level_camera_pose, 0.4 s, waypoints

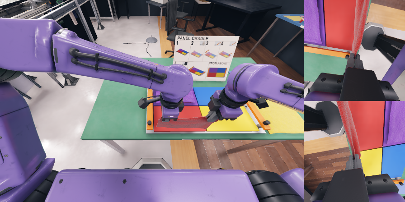R 247 384 189, 0 100 0, 0 0 100, 5. L 58 386 189, 0 100 0, 0 0 -100, 6. Base. Head 0 54. Camera 560, 0 81 58, 100 0 0
R562596297500600500500500600005 L515596297500600500500500400006 B500500500 E500500

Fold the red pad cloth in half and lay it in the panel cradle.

R562596297500600500500500600004 L514596297500600500500500400007
